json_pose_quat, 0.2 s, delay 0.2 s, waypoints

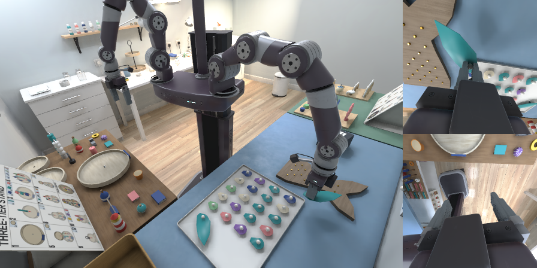R 259 -288 1099, 0 0 -100, 0 -100 0, 94. L 191 619 879, 1 -1 -100, 98 -21 1, 12. Base. Camera 753 564 1489, -65 -49 -58, -55 83 -8
{"right": {"position": [0.259, -0.288, 1.099], "rotation": [0.000, -1.000, 0.000, 0.001], "gripper": 0.094}, "left": {"position": [0.191, 0.619, 0.879], "rotation": [0.007, 0.779, 0.627, 0.003], "gripper": 0.012}, "base": [0.000, 0.000, 0.000]}

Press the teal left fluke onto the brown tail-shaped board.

{"right": {"position": [0.260, -0.289, 1.099]}, "left": {"position": [0.103, 0.671, 0.878], "rotation": [0.002, 0.782, 0.623, 0.001], "gripper": 0.000}, "base": [0.000, 0.000, -0.001]}
